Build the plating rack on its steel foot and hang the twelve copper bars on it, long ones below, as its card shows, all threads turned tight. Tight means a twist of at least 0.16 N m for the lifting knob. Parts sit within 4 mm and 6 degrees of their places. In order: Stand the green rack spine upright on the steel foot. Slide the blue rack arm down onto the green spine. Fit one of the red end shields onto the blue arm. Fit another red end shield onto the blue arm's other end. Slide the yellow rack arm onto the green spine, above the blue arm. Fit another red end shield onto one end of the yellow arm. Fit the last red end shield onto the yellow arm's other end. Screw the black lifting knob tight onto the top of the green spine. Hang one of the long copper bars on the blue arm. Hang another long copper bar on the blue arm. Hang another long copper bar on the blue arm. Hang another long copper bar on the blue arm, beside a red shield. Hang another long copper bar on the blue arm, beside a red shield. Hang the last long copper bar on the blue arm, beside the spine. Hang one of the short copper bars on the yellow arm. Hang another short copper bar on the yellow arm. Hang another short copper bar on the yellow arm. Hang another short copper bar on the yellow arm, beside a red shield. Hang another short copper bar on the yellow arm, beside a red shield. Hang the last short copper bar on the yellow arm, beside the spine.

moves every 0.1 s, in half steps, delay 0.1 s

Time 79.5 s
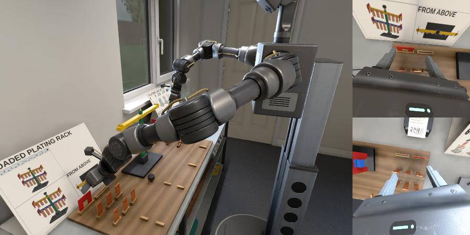C521 R490611567470595503502498600076e552518602 L424634410442577528546503589078e514549368

L494526490504488502500
L496510496502494502500
hold
hold
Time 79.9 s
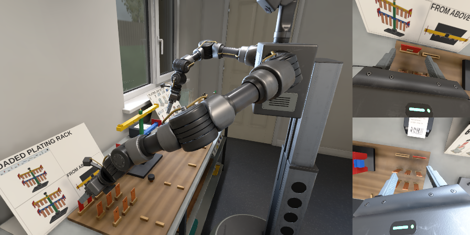C521 R490611567470595503502498600076e552518602 L422640407438574525537500593078e514554370

hold
L500500500
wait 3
L490514504e492506518
L478528508502500502500e484520536
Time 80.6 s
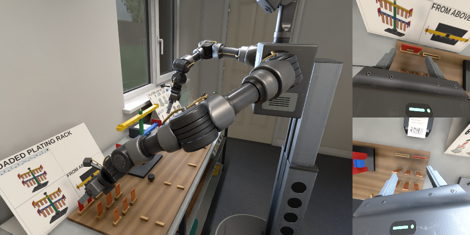C521 R490611567470595503502498600076e552518602 L422640407438574525537500593078e514554370

L466540514
L462544516
L466536514
L478526510
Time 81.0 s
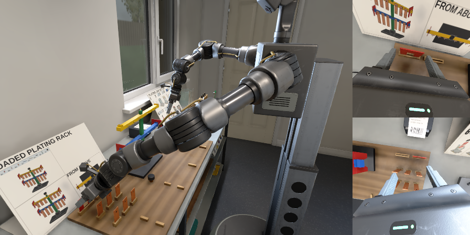C521 R490611567470595503502498600076e552518602 L416647410437574526537499593078e510560380

L490512504
hold
L500500498
hold
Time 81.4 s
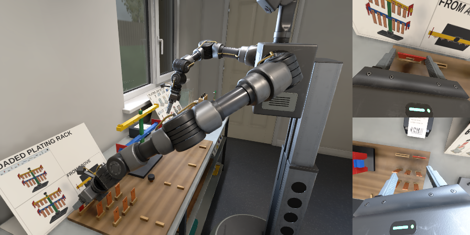C521 R490611567470595503502498600076e552518602 L413651411437573525537500593078e509564386

hold
L500500502500500500460
L500500502500500500460
L500500500500500500460
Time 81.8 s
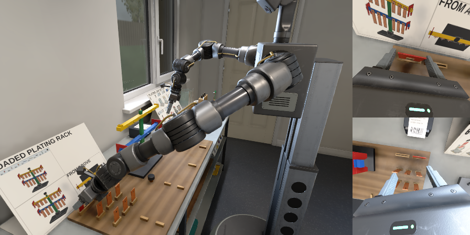C521 R490611567470595503502498600076e552518602 L413651411437573525537500593070e509564386

L502500500500500500460
L502500500500500500490
L500500500500500500490
L500500500500500500490
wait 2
